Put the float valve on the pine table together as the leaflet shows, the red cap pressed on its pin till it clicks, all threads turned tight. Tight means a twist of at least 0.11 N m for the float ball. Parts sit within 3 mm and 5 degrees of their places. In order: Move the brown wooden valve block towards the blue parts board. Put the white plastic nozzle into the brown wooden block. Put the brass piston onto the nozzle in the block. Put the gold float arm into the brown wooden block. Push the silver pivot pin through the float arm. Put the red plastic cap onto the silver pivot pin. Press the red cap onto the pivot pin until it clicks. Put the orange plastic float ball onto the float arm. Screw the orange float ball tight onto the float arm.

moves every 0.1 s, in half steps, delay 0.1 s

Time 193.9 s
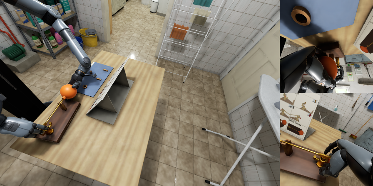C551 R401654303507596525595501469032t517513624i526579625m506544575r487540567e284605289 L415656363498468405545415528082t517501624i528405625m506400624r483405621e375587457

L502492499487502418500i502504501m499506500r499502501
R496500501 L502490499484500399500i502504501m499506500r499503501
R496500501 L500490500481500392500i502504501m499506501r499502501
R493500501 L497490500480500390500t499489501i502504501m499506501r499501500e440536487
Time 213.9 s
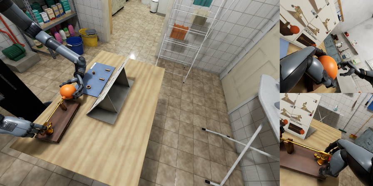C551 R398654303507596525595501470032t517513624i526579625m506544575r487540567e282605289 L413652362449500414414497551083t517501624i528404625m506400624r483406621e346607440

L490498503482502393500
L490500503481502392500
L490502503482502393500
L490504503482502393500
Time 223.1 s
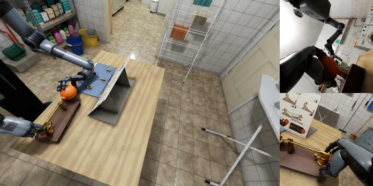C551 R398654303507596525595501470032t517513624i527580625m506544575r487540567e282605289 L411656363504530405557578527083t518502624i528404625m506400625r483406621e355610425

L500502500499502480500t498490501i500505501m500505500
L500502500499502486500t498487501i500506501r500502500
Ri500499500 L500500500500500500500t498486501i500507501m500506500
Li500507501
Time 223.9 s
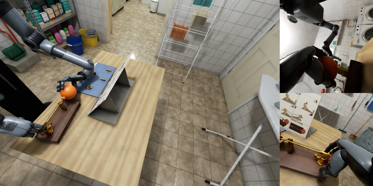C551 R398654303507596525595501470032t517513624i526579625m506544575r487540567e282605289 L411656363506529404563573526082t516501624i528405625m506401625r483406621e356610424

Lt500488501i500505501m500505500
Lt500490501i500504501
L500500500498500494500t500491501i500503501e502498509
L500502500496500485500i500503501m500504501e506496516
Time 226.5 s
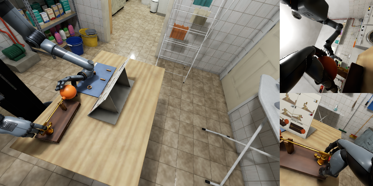C551 R398654303507596525595501469032t517513624i526579625m506544575r487540567e282606289 L411656362503530405555579527096t517513622i529395624m506393625r482393621e356610426

L501500504
L501500514
R504500499 L506498526
R512498498 L506498536
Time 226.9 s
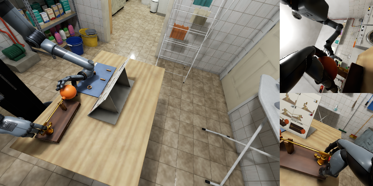C551 R398654303507596525595501469032t517513624i526579625m506544575r487540567e282606289 L411656365503530405555579527096t517513622i529397625m506393625r482393621e357610428

R513488497 L508498545
R512476495 L511498558e516488529
R508464491 L512492565e520480543
R503454487 L512486568e514480545
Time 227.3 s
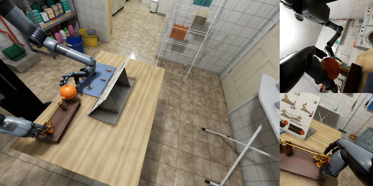C551 R401650302507596526595501469032t517513624i526579625m506544575r487540567e285604287 L413656376503530405555579527096t517513622i529398625m506393625r482393621e360607434

R497454484 L508476560e505484540
R498456481 L505466547e496482542
R498458481 L504460530e492484540
R496464483 L502460519
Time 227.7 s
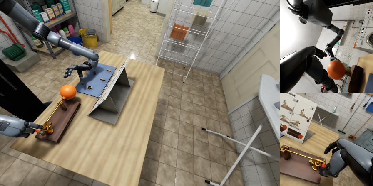C551 R401640299507596525595501469032t517513624i526579625m506544575r487540567e285602284 L415650388503531405555579527096t517513622i529398625m506393625r482393621e359603443

R497474487 L500464510
R500478490 L501470504
R498484491 L500478500
R498490494 L500486500
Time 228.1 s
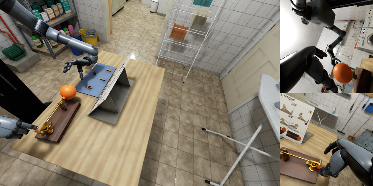C551 R400635296507596525595501469032t517513624i526579625m506544575r487540567e285601282 L416643390503531405555579527096t517513622i529398625m506393625r482393621e356602446

R499496496 L500492500
hold
hold
hold
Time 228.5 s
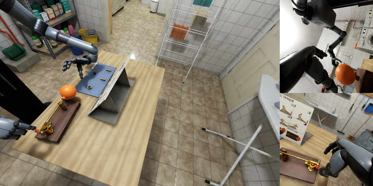C551 R400634295507596525595501469032t517513624i526579625m506544575r487540567e285601281 L416641390503530405555579527096t517513622i529398625m506393625r482393621e356602447

hold
hold
hold
hold
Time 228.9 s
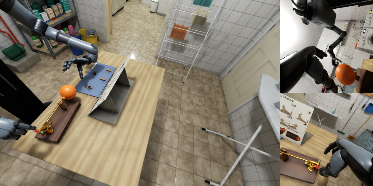C551 R400634295507596525595501469032t517513624i526579625m506544575r487540567e285601281 L416641390503530405555579527096t517513622i529398625m506393625r482393621e356602447

hold
hold
hold
hold
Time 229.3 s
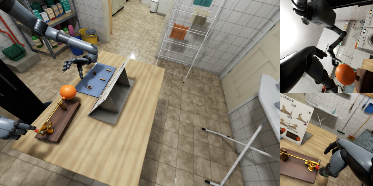C551 R400634295507596525595501469032t517513624i526579625m506544575r487540567e285601281 L416641390503530405555579527096t517513622i529398625m506393625r482393621e356602447

done
